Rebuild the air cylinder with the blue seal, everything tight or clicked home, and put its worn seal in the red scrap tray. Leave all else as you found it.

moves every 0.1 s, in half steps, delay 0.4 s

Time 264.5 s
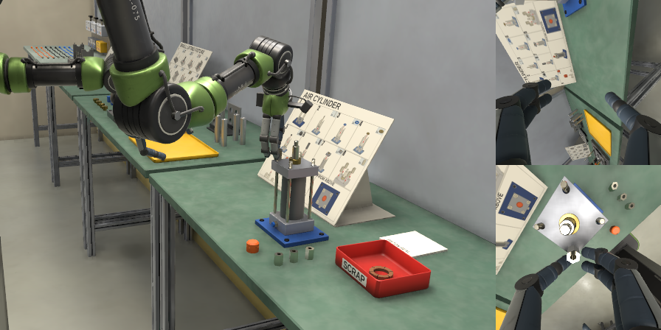C518 R518597574499600500469500405015t500481645i512514646m488512645e461557490 L458600598567557548435576500080t500549645i512452647m488452647e346548559

R443496479502490499500t500502499
R485496450t500499500
R539496459
R549498513t500502500
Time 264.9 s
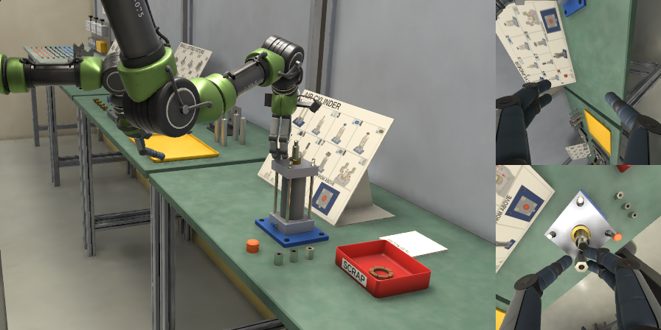C518 R523597578499600499474499403018t500483645i512515646m488521647e465555494 L457600598567556548436576501080t500549645i512452647m488452647e346549559

R521500552t500508498
R467502530t500508498
R444498477t500502500m500498500
R485498450m500494499
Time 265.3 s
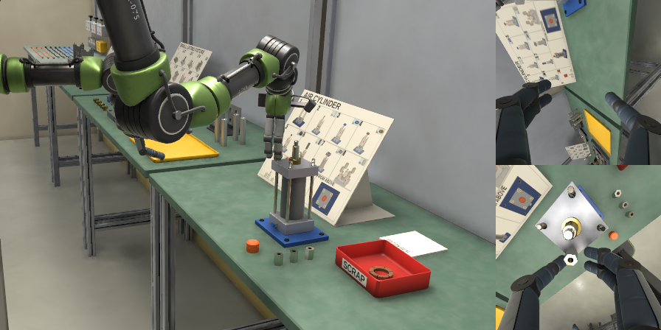C518 R522596574500600501479500402024t500475646i512517646m488515646e463557490 L457600598567556548436577500080t500549645i512452647m488452647e346548559

R539498459t500498501m500498500
R548498514
R518500551t500508498
R467500530t500507497
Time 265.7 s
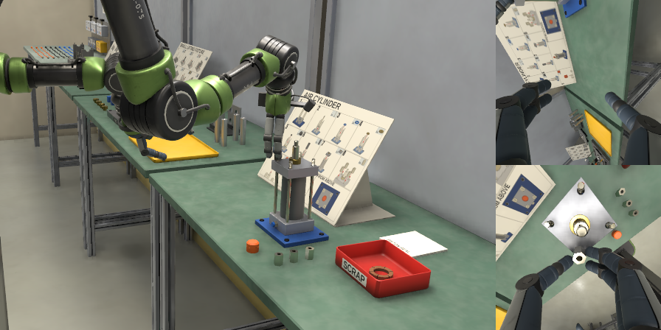C518 R519597575499600500478500402017t500484645i512518646m488517646e463556493 L458600598567557548435576501080t500549645i512452647m488452647e346549559

R446498476t500502499m500498499
R485498450m500495499
R539498459t500498501
R548498514
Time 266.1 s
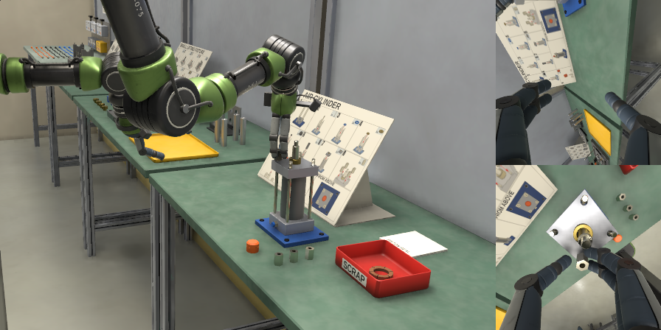C518 R523597578499600500478499402020t500482646i512517646m488521647e466555494 L457600598567556548436576501080t500549645i512452647m488452647e346548559

R521502552t500507498m500501500
R467500530t500506498
R446498476t500502499i500501500m500498499
R484498448i500498500m500494498
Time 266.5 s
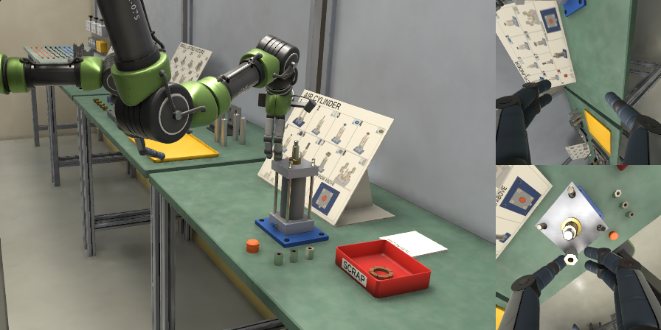C518 R522596574500600501479500402024t500475647i512517646m488516646e463557490 L457600598567556548436577500080t500549645i512452647m488452647e346548559

R538498457t500499501
R548498514m500499500
R519500553t500508499
R467500530
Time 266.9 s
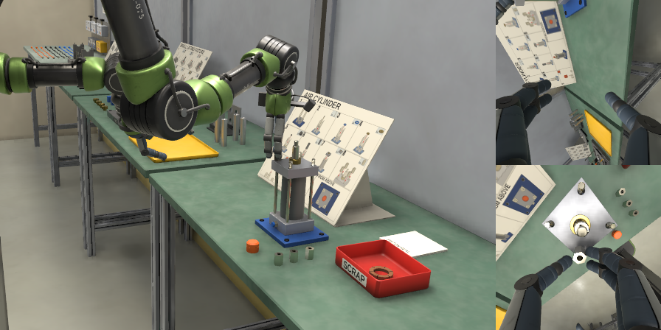C518 R519597575499600500478500402019t500483645i512518646m488518646e463556493 L458600598567557548435576501080t500549645i512452647m488452647e346549559

R444498477t500502499m500498500
R484498448
R539498459t500499500
R548498514
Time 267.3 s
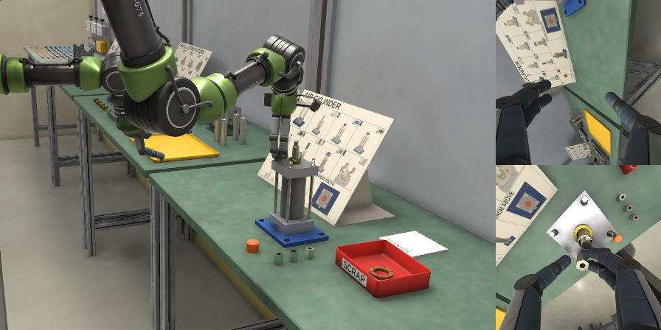C518 R523597578499600500478499402021t500481646i512518647m488522647e466555494 L457600598567556548436576501080t500549645i512452647m488452647e346548559

R519500553t500507498
R467500530t500506498
R446498476t500502500
R484498448
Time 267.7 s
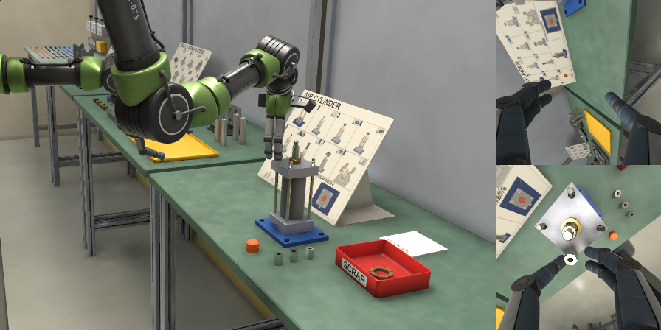C518 R522596573500600501478500402025t500475647i512518647m488517647e463557490 L457600598567556548436577500080t500549645i512452647m488452647e346548559

R538498457t500499500
R548498514
R519500553t500508498
R467500530
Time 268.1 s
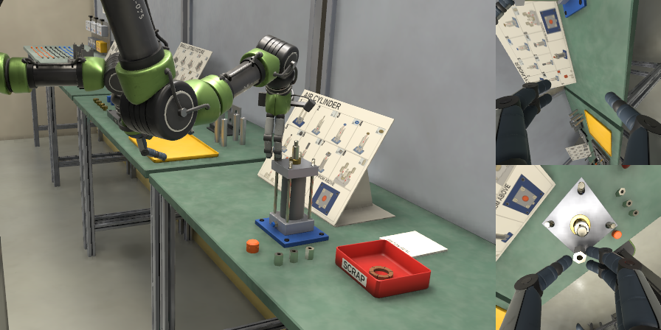C518 R519597575499600500478500402019t500482645i512519647m488518647e463556493 L458600598567557548435576501080t500549645i512452647m488452647e346549559

R444498477t500502500
R484498448
R539498459t500499500
R548498514
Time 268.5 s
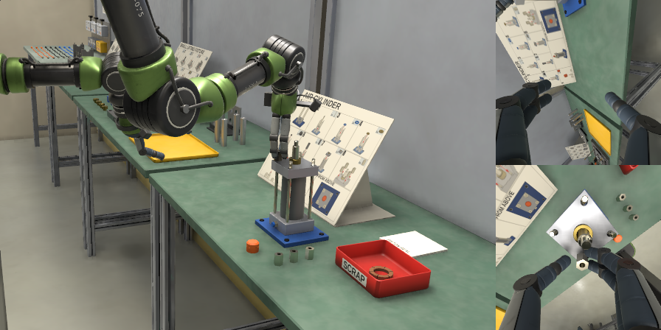C518 R523597578499600500478500402022t500481645i512518647m488522648e466555494 L457600598567556548436576501080t500549645i512452647m488452647e346548559

R523500553t500507498
R493500538t500506499
R483498492t500502500
R485498471
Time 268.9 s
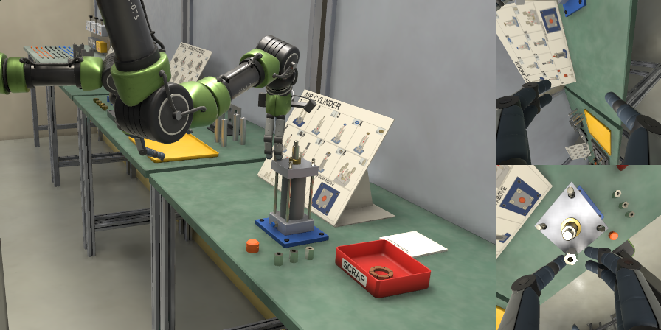C518 R522596573500600501478500402026t500475647i512518647m488517647e463557490 L457600598567556548436577500080t500549645i512452647m488452647e346548559

Rt500499500m500494498
Rm500498500
Rm500500499
R499500498m500501500
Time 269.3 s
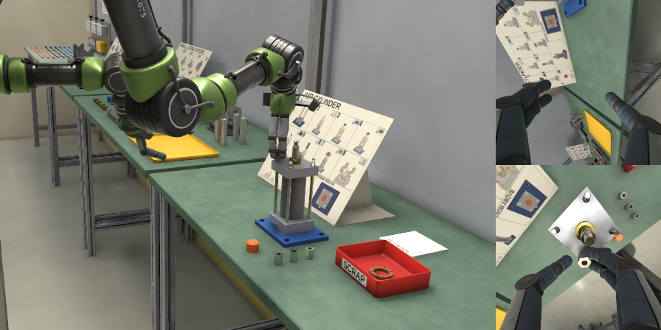C518 R522597577499600500478500402020t500482646i512518647m488520647e465555494 L458600598567557548435576501080t500549645i512452647m488452647e346549559

Rt500501500
hold
Rt500502500
R498500496t500502499
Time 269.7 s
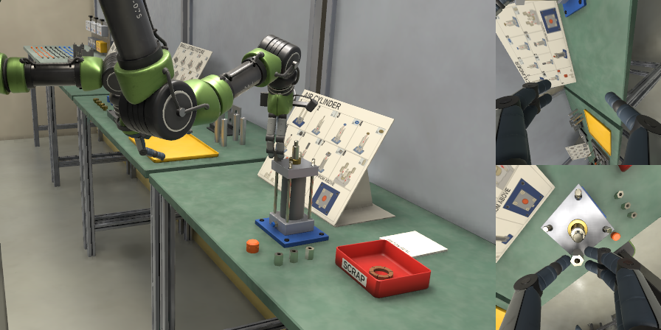C518 R521597576500600500478500402020t500480646i512517647m488517646e464556492 L457600598567556548436576501080t500549645i512452647m488452647e346548559

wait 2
R474500490
R461500480499500498500
R497500473
R551498478
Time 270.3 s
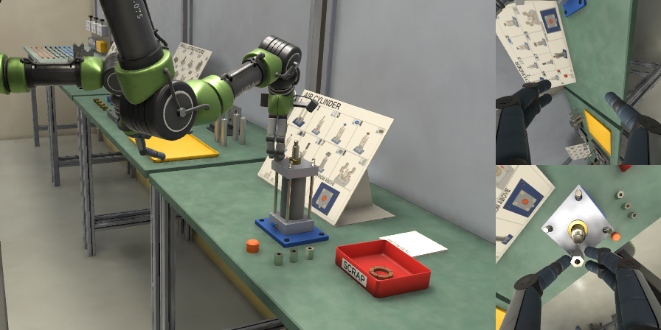C518 R521597576500600500478500402019t500481646i512517647m488517646e464556492 L457600598567556548436576501080t500549645i512452647m488452647e346548559

R555500520
R523500553t500508498
R467500530t500507499
R442498477t500501500
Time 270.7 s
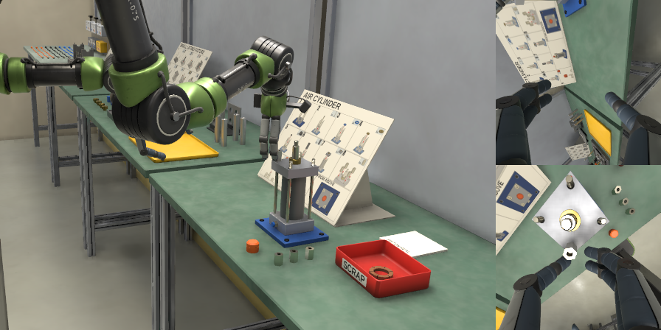C518 R517597574500600500478500402021t500480646i512517647m488517646e461558490 L457600598567557548436576501080t500549645i512452647m488452647e346548559

R484498448m500494499
R536498458m500498500
R548498514500500500500t500501500
R521500552t500507498
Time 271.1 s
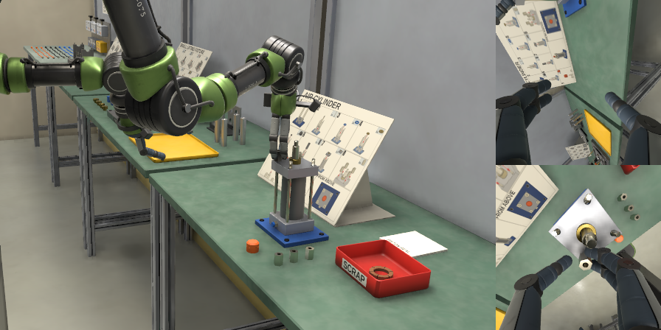C518 R522597578500600499478499402021t500483645i512518647m488523648e465555495 L458600598567557548435576501080t500549645i512452647m488452647e346549559

R469500529t500506498
R446500476t500502500
R484498448m500495498
R539498459t500499500m500498499
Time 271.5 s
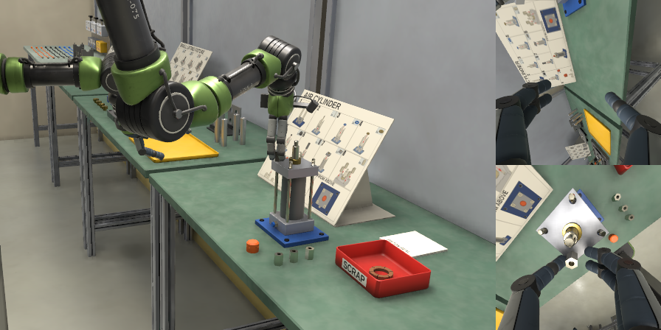C518 R523597574500600500478500402024t500477647i512517647m488518647e464556492 L456600598568556548436577500080t500549645i512452647m488452647e346548559

R548498514
R521500552t500507498
R469500529t500507499
R447498478t500502500m500499500
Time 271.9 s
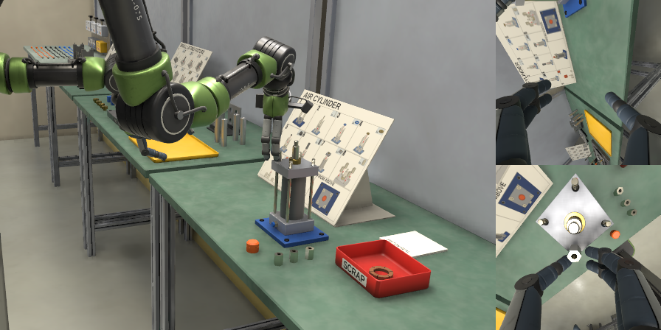C518 R518598574500600500478500402021t500480646i512518647m488518647e461557490 L458600598567557548435576501080t500549645i512452647m488452647e346548559

R484498448m500495499
R539498459t500499500
R548498514m500499500
R519502553t500507498
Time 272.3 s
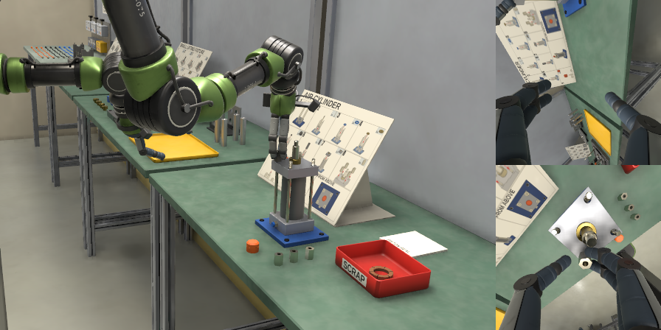C518 R522597578500600499478499402022t500481645i512519647m488522647e465555495 L458600598567557548435576501080t500549645i512452647m488452647e346548559

R467502530t500506498
R446500476t500502500
R486498447
R539496459t500499500
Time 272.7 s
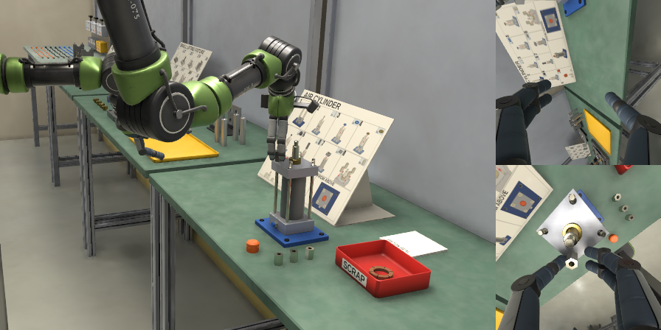C518 R523597574500600500479500402024t500477647i512517647m488517646e464556492 L457600598567556548436577501080t500549645i512452647m488452647e346548559

R548496514
R519500553t500507498
R469502529t500507498
R446500476t500502500
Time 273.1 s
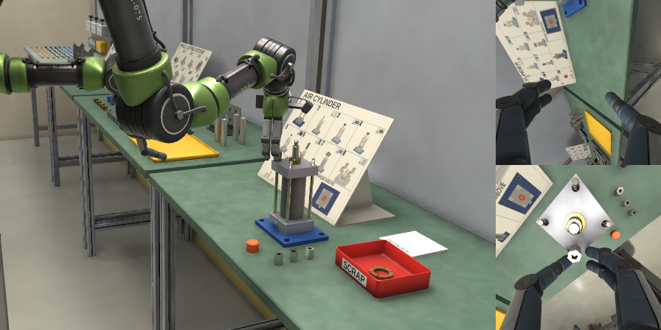C518 R518598574500600500478500402021t500480646i512518647m488518647e462557490 L458600598567557548435576501080t500549645i512452647m488452647e346548559

R486498447
R536498458
R547498512
R519500553t500508498
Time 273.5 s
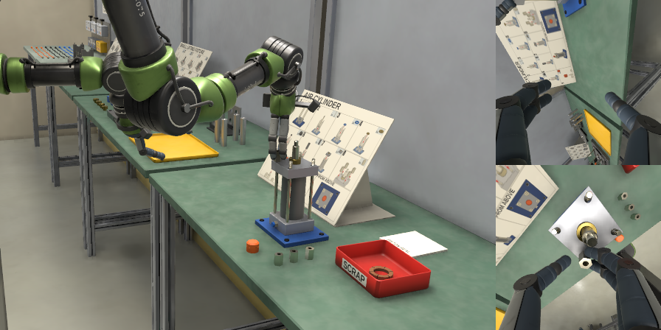C518 R522598579500600499478499402022t500481645i512518647m488522648e465555495 L457600598567557548435576501080t500549645i512452647m488452647e346548559

R467502530
R447500478t500502500
R486498447t500499500
R541496458t500499500
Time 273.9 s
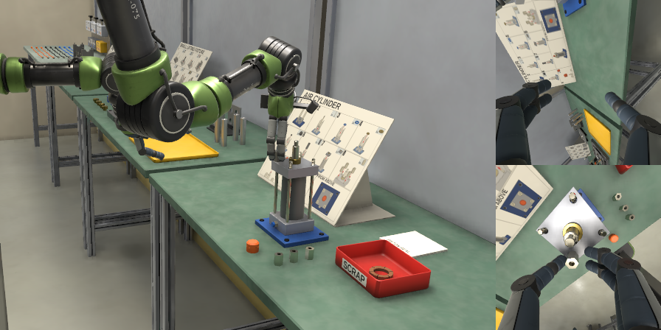C518 R523597574500600500479500402024t500477647i512517647m488518647e464556492 L456600598568556548436577500080t500549645i512452647m488452647e346548559

R547496512
R517500554t500508498
R467502530
R446500476t500502500
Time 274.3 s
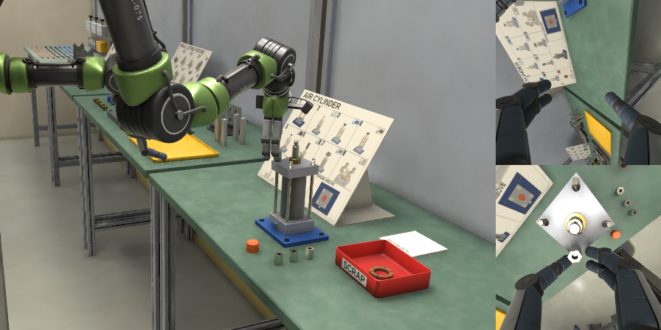C518 R518598574500600500478500402021t500480646i512518647m488518647e462557490 L458600598567557548435576501080t500549645i512452647m488452647e346549559

R486498447
R536496458
R545498513
R514502553t500508498
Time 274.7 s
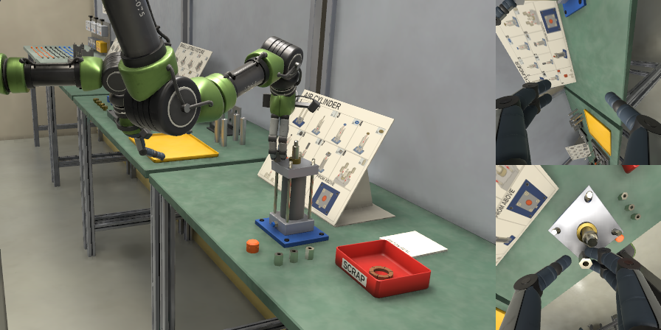C518 R522598579500600499478499402022t500481645i512519647m488522648e465555495 L457600598567557548435576501080t500549645i512452647m488452647e346548559

R467502530t500507498
R447498478t500502499
R486498447t500499500
R536498458t500499500
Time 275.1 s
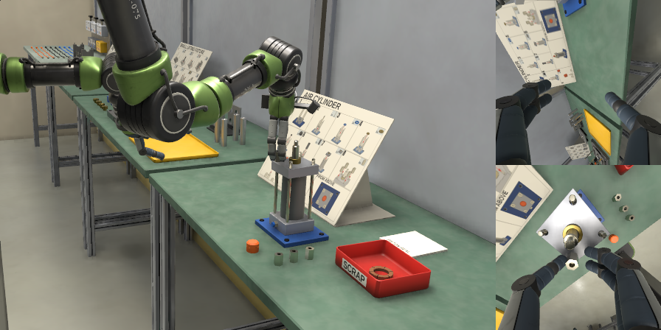C518 R523597574500600500479500402024t500477647i512517647m488518647e464556492 L457600598567556548436577500080t500549645i512452647m488452647e346548559

R544498511
R518500556t500508498
R490500537t500507499
R483498492t500502500
